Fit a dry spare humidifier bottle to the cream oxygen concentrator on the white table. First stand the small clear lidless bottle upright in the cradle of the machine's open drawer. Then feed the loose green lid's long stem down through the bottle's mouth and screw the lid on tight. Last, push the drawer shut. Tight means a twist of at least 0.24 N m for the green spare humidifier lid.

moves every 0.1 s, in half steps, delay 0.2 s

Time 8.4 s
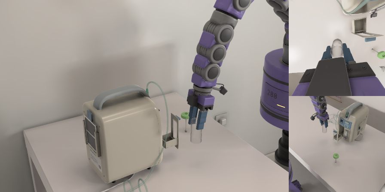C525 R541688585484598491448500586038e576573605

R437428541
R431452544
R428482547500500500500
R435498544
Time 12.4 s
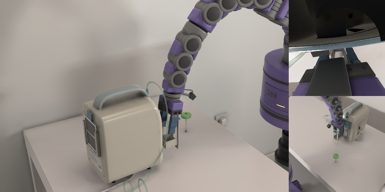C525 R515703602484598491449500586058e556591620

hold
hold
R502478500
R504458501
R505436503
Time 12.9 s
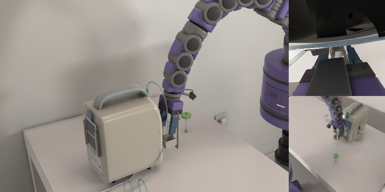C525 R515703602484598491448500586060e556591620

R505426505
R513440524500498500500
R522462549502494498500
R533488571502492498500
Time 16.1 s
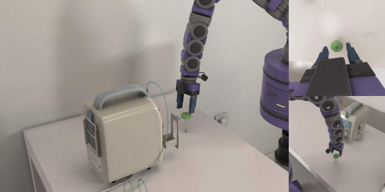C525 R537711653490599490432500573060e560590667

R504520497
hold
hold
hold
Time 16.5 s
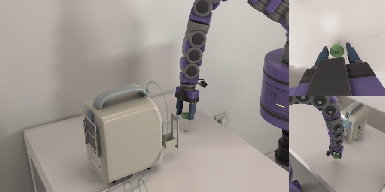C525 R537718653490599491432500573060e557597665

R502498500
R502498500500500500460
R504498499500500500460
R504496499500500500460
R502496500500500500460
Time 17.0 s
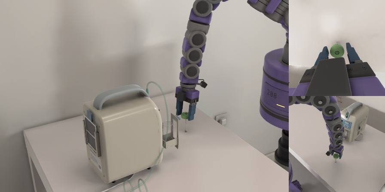C525 R537718653490599491432500573057e557597665

R502496500500500500490
R502498500500500500490
R502488500500500502490
R502468500
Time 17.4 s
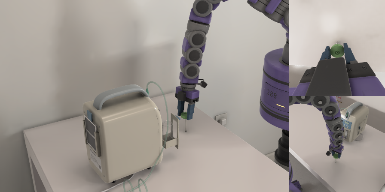C525 R537718653490599491432500573044e557597665

R502442498
R501420496
R498406488500498498500
R491402475500496498500
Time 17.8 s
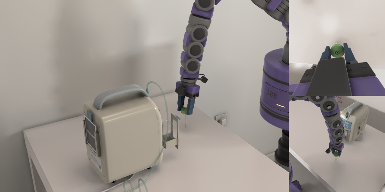C525 R537709652489599491432499573044e559591664

R481406457500494500500
R476416440500492500500
R471428428498490500500
R467438419498490500500
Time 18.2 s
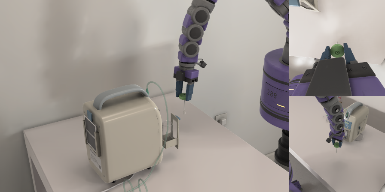C525 R534689646490599491429499571044e565575661

R467444415500488500500
R467448415500488500500
R465450415498490502500
R467452415498490502500
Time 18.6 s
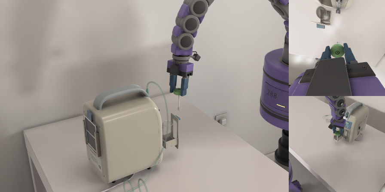C525 R527677629491599490424500565044e566567649

R466462411498492502500
R468480415500494500500
R471492428
R481502449
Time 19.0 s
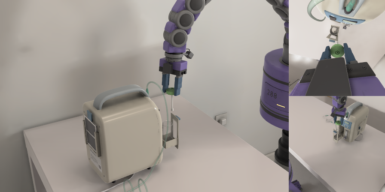C525 R519668610491599489420500560044e565564636

R488500472498500502500
R498500490
hold
R502496502
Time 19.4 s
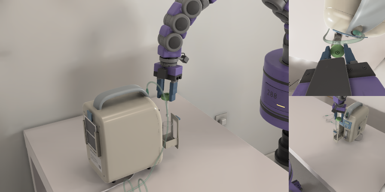C525 R515669600491599489419500559044e563568626

hold
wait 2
R503496504
hold
hold
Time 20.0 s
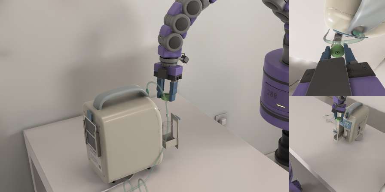C525 R515669600491599488419500559044e563568626

hold
R502516502
R502536502
R500554500
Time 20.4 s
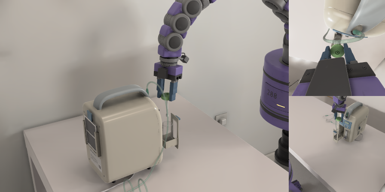C525 R515669601491599488419500559044e563567626

R502564500
R504570501
R502568502
R502554502
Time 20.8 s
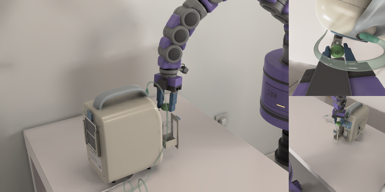C525 R515682601492599488419500559044e559575625

R504542501500500502500
R504530501
R502520500
R500516500
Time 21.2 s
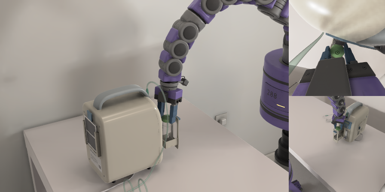C525 R515694601491599489419500559044e556584623

R500514500
hold
R502500502
hold
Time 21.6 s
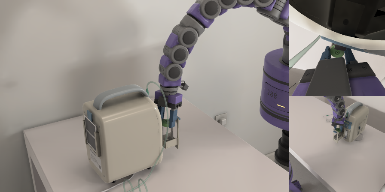C525 R514698601491599489419499559044e555588623

hold
R502504500
R502510500500502500500
R502510502500512500500
R502510502500528500500
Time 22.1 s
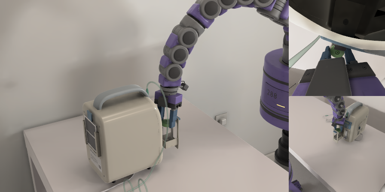C525 R515698601491599489419499559044e555588623

R501510504500552500500
R499510506498570500500
R499510506498580500500
R499510506500584498500
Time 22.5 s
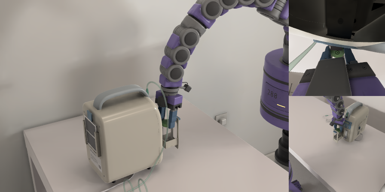C525 R514698601488599491433499575044e556588621

R499510506500574498500
R501510506500556500500
R503504505500530500500
R503498504500512500500
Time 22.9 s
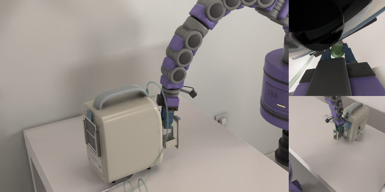C525 R514698602485599498484500599044e557588616

hold
R500498502500496500510
R502500500500468500509
R504500497500438500500
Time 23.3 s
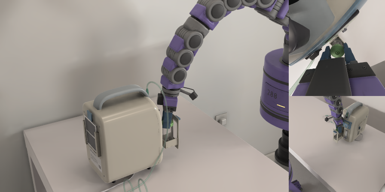C525 R514698602485599500498500600044e557587615

R503496495500416500500
R505496495500404500500
R505498495500412502500
R504496497500430502460
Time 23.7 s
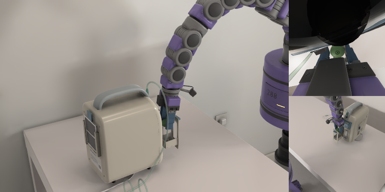C525 R514698602487599494459500591053e556587619

R502496500500460500460
R502498500500484500460
R504498499500498500490
R504498501500500500490
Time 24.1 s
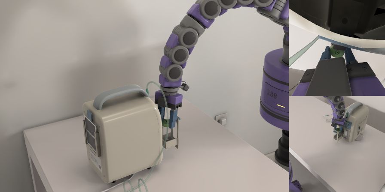C525 R515698601491599488420499560044e555589623

R502502502500500500490
R502508502500502500500
R502510500502512500500
R502510502502526500500
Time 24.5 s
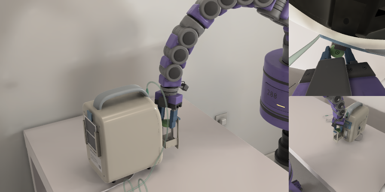C525 R515698601491599488419500558044e555589623

R500510502500546500500
R501510504500566500500
R499510506500580498500
R499510506500586498500
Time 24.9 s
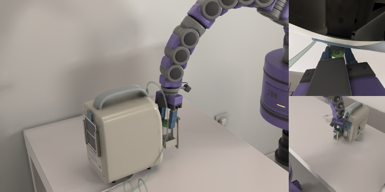C525 R515698601488599490431499573044e556589622

R501510506500576500500
R503510505502558500500
R503510504502536498500
hold
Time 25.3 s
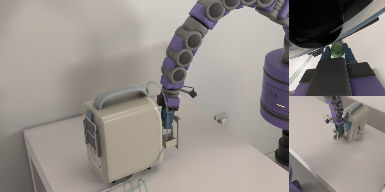C525 R514698602485599497482500598044e557588617

R502510502500504500500
hold
R502508502
R502504502
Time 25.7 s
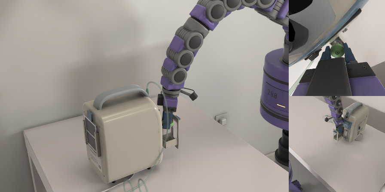C525 R514698602485599499498500600044e557588615

R502498502
hold
R502498502500498500510
R502496500500476500509
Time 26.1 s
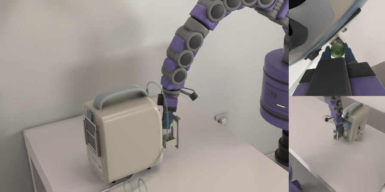C525 R514698602485599499498500600044e557588615

R502496498500446500500
R504496497500420500500
R505498495500404500500
R503498495502410500500
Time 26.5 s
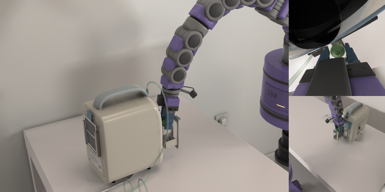C525 R514698602486599496471500596053e557587617

R504496497500426500460
R504496499500452502460
R504498501500480502460
R502498500500496500490
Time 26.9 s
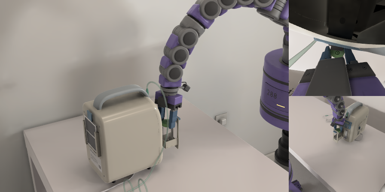C525 R515698601491599488422500562045e555589623

R502498500500500500490
R502502500500500500490
R502508502
R502510502500508500500
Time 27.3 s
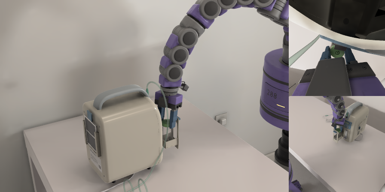C525 R515698601490599488419499559044e555589623

R502510502500522500500
R500510502500542500500
R501510504500564498500
R499510504500578498500
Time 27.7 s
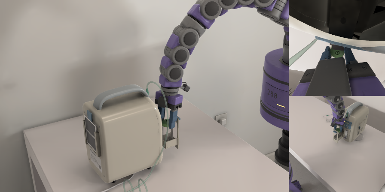C525 R515698601489599489426499567044e555589623

R499510506500586498500
R501510506500578500500
R503510505500564500500
R503506504500542500500
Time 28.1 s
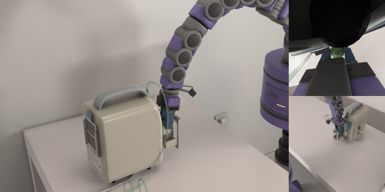C525 R514698602485599496474500596044e556588618

R502500502
R502498502
R502498502500502498510
R502498500500482500509
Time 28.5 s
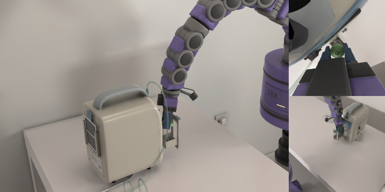C525 R514698602485599500497500600044e557588615

R501496496500450500500
R503496495500424500500
R503496495500408500500
R505496495500408500500
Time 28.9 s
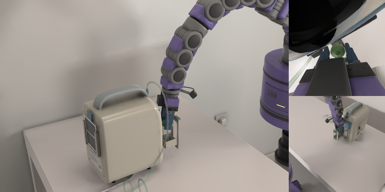C525 R514698602486599496474500596053e557588617

R504496497500422502500
R504498499500446502460
R504498499500474500460
R504498499500494500460
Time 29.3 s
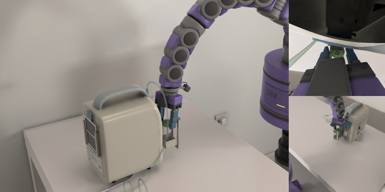C525 R515698601490599489423499564049e556589622

R502498502500500500490
R502500502500500500490
R502506502500500500490
R502510500500506500500
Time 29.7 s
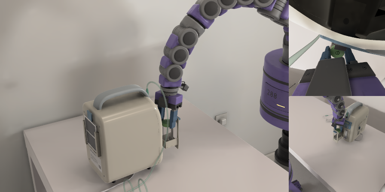C525 R515698601491599488419499558044e555589623

R502510502500520500500
R500510502500538498500
R501510504500560498500
R501510504500576498500
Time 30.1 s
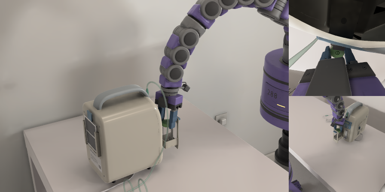C525 R515698601489599490425499566044e555589622

R501510506498584498500
R501510506498580498500
R501510504498566498500
R502510502500546500500
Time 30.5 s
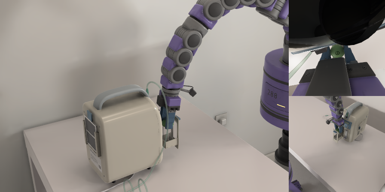C525 R514698602485599496471499596044e556588618

R502510500498524500500
R502510500
hold
hold
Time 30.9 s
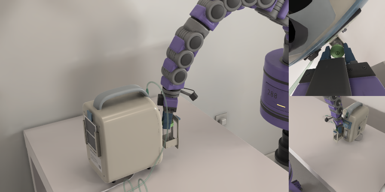C525 R514698603485599500498499600044e557588615

R502504500
R502498500
hold
R502498500500496500510
R504498497500470500509
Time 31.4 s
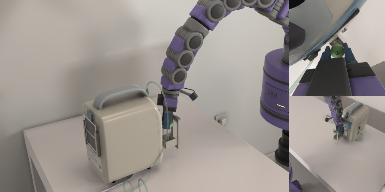C525 R514698603485599500498500600044e557588615

R503498495500440500500
R503496495500416500500
R503496495500404500500
R503496495500412500500
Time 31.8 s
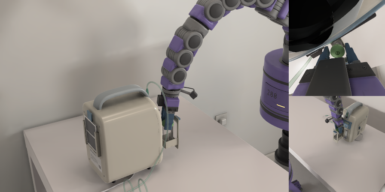C525 R514698602485599497475500597053e557588617

R504496497500430500460
R504498499500458500460
R504498501500484500460
R504498499500498500490
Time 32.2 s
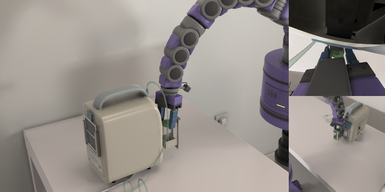C525 R515698601490599489423499564045e555589623

R502500500500500500490
R502504500500500500490
R502510502
R502510502500512500500
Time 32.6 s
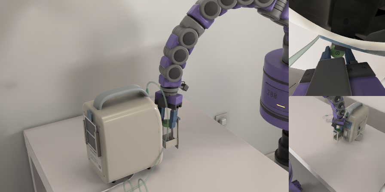C525 R515698601491599489419499558044e555589623

R502510502500526500500
R500512502500546500500
R499512504500568498500
R499512506498580498500
